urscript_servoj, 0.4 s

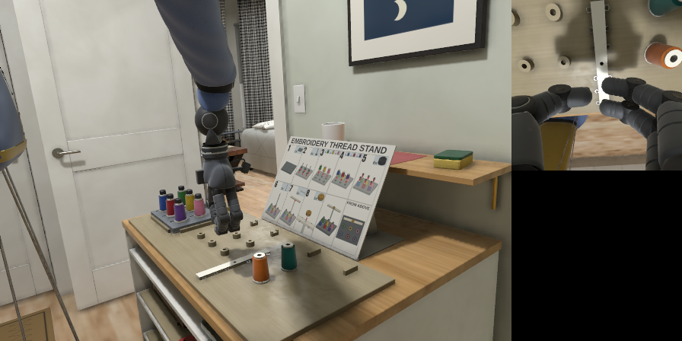R joints 96 54 -121 121 -66 -10 -115, 594 -321 107, -1 0 -100, -1 -100 0, 9, tips 0 -17 158, 15 15 160, -15 15 160. Torso joints 825. Camera 344 -1099 422, 40 89 -21, 90 -42 -8
servoj([1.6760, 0.9353, -2.1116, 2.1062, -1.1463, -0.1722, -2.0114])
rq_move(240)
set_thumb([0.000, -0.017, 0.158])
set_index([0.015, 0.015, 0.160])
set_middle([-0.015, 0.015, 0.160])
set_torso([0.825])

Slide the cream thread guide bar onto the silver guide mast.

servoj([1.6462, 0.9397, -2.0779, 2.0828, -1.1587, -0.1754, -1.6888])
rq_move(201)
set_thumb([0.000, -0.028, 0.159])
set_index([0.015, 0.026, 0.160])
set_middle([-0.015, 0.026, 0.160])
